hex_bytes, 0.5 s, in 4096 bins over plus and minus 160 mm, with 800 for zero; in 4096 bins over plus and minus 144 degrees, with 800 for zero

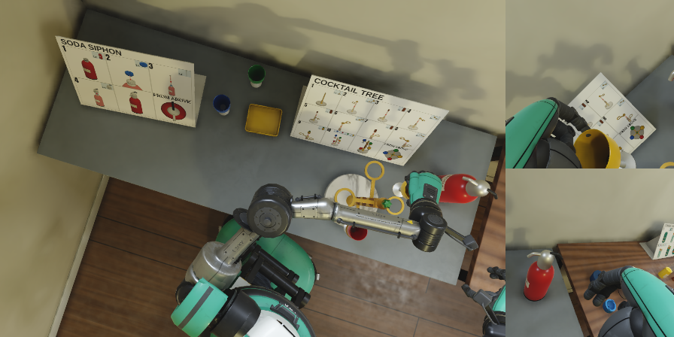R 556 962 -215, -8 98 16, 89 -1 46, 58, tips 15 11 124, 24 83 125, 6 84 125, -10 40 66, -21 39 59. L 425 1009 5, -1 100 0, -42 0 -91, 34, tips 16 -13 124, 15 -80 125, 7 -45 63, -10 -43 56, -22 -42 50. Base. Camera 1414, 1 100 6, 100 -1 0

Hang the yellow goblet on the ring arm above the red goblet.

800800800800800800653800800800800800800800800800800800800800800800A159A6C587FD8017A8CD9800800800800800800800800800800800800800800800800800800
